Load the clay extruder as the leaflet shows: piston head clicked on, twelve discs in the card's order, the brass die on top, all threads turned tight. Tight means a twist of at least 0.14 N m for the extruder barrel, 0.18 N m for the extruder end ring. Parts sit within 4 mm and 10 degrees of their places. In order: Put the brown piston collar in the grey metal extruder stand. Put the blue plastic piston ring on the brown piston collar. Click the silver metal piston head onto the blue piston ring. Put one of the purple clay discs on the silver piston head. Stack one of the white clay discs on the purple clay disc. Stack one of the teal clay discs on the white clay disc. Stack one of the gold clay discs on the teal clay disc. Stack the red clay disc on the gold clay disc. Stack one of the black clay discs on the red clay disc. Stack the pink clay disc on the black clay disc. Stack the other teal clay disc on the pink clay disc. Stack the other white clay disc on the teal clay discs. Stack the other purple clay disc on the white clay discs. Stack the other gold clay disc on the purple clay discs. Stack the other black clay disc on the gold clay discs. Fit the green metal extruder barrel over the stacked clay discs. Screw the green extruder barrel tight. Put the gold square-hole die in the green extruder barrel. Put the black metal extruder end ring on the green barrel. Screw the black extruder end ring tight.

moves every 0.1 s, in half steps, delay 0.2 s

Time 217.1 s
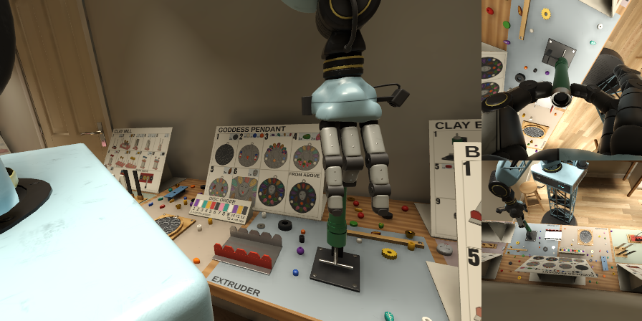C516 R542540347500600500487500401024t500474657i530595676m500522660r470595676e450401359

Rt500503499m500494497
R498498501t500501500m500499500
Rt500499500m500501500
hold
Rt500499499m500500499
R499500498500494500500t500498500m500500499
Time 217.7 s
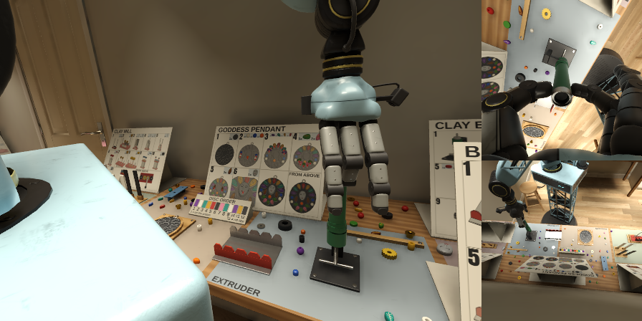C516 R541540347500600500487500401027t500474658i530595676m500524661r470595676e450401359

R499500498500462500500t500496500m500503500e510486487
R502500499500426500500t500495500i500512494m500505499r500512493
R502500499500406500500t500497500i500520489m500505500r500517491
R500500500500404500500i500520488m500502500r500517490e532460458
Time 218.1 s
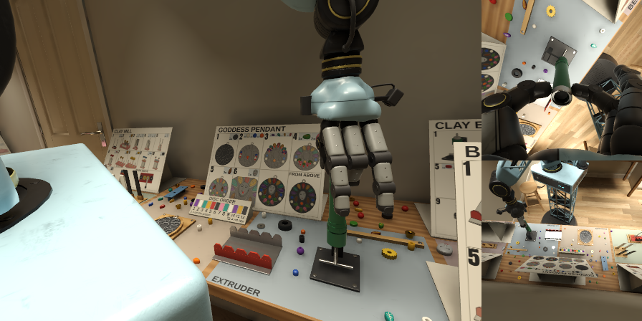C516 R541540347500600500514500401032t500471657i530597675m500526660r470597675e452397356

R500500500500404500500i500516489r500516489
R500500500500404500500i500511491r500513490
R502500499500402500500i500507494r500510492e535464455
R500500497500400500500i500504496r500506495
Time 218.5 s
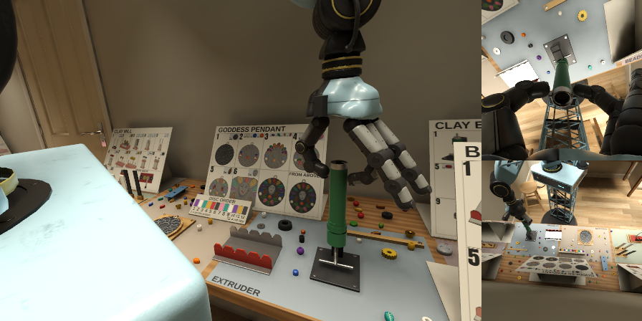C516 R541540347500600500569500427036t500469657i530619662m500529660r470616664e458391349

R498500501500398500500e535470455
R500498500500398500500
R502498499500396500500i500501499r500501499e535474458
R500498500500396500500
